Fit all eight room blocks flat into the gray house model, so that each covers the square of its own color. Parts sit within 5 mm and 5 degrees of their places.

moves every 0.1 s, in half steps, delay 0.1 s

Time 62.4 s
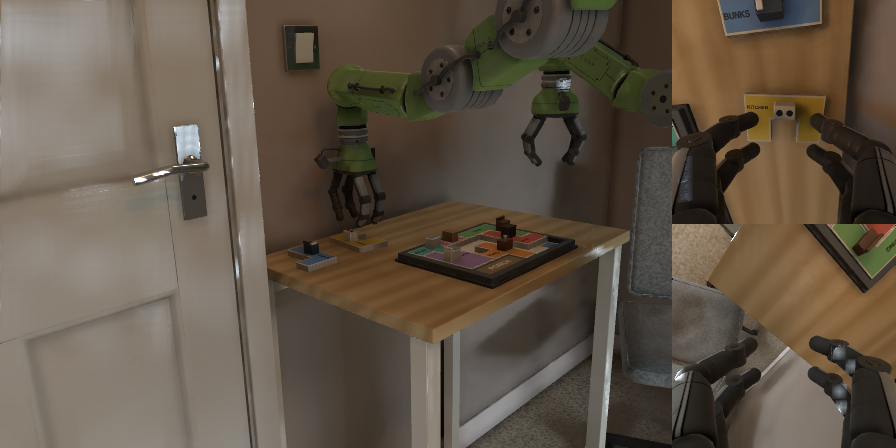C514 R615552574500600500400500507052t519466647i518534646m482534647r482466647e647517509 L507572543501600500442501581051t518533647i518466646m482466647r482533646e548504478

L501500497
L501502497t500497500i500502500m500503500r500498500
L501512497t500491500i500508500m500508500r500492500
L501524497t500488500i500512500m500512500r500489500
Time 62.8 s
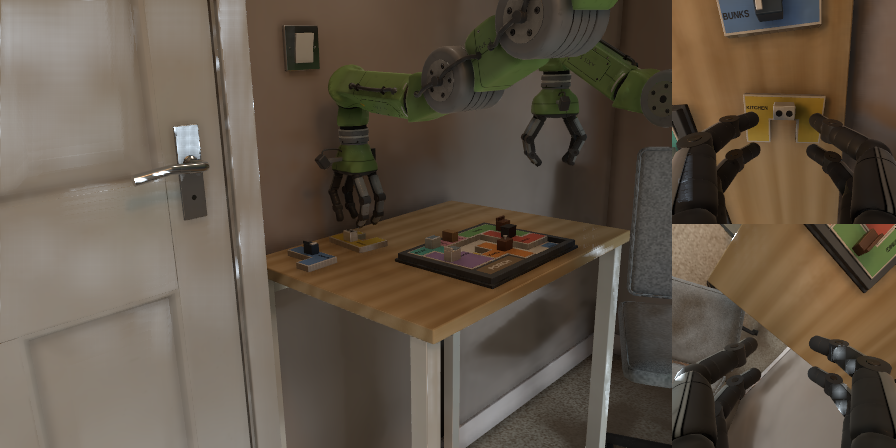C514 R615552574500600500400500507052t519466647i518534646m482534647r482466647e647517509 L507572543500600500442500581048t518532647i518467646m482467647r482532646e548504478

L501530497t500488500i500512500m500512500r500489500
L501526497t500488500i500512500m500512500r500489500
L501520497i500512500m500512500r500489500
L501514497t500494498i500508498m500508498r500493498
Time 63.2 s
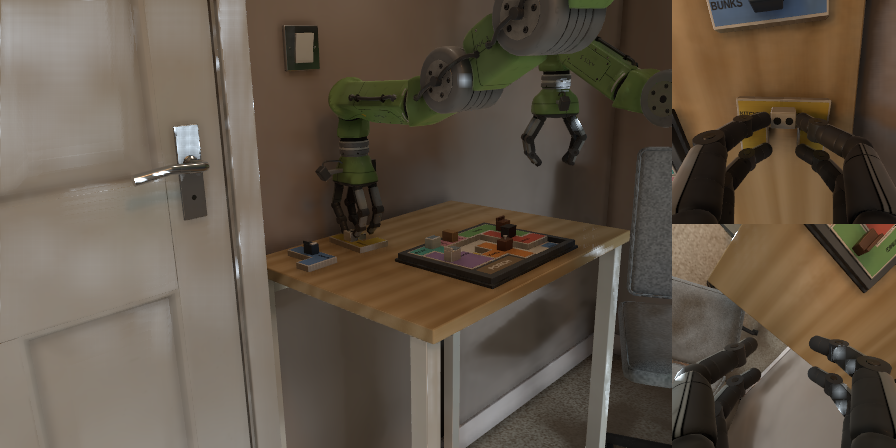C514 R615552574500600500400500507052t519466647i518534646m482534647r482466647e647517509 L507578543500600499442500581022t518518647i518479647m482482647r482519646e548504478

Lt500481490i500528486m500524487r500477488
Lt500470482i500544472m500536475r500464476
Lt500466479i500547467m500534474r500466475
Lt500465479i500549467m500532477r500468478
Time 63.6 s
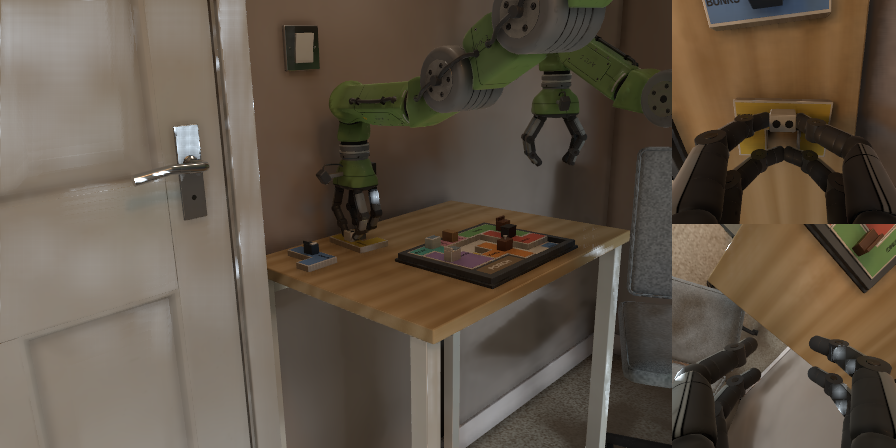C514 R615552574500600500400500507052t519466647i518534646m482534647r482466647e647517509 L507579543500600500442500581019t518516646i518481646m482496640r482506640e548504479

hold
Lm500531478
L501498497m500531477
L501484497
L503464497
L510442494502508499500
